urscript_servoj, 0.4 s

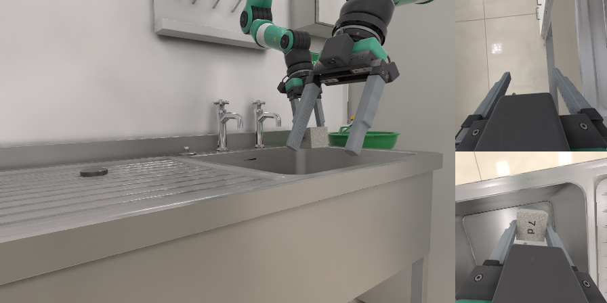R joints -78 -32 101 0 -53 3, 33 -57 359, 7 27 -96, 97 -26 -1, 50. L joints 0 -7 81 0 -45 0, 329 200 367, 48 0 -88, 0 -100 0, 80. Torso joints 603. Base. Camera 664 456 400, -58 -80 -10, -81 59 -2
servoj([-1.3531, -0.5510, 1.7621, -0.0085, -0.9262, 0.0515]) # right
rq_move(97) # right
servoj([0.0001, -0.1218, 1.4114, 0.0000, -0.7897, -0.0001]) # left
rq_move(0) # left
set_torso([0.603])
set_base([0.000, 0.000, 0.0000])

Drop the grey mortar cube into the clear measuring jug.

servoj([-1.3580, -0.5397, 1.7270, -0.0107, -0.9009, 0.0576]) # right
rq_move(129) # right
servoj([0.0008, -0.1114, 1.3713, 0.0005, -0.7599, -0.0011]) # left
set_torso([0.572])
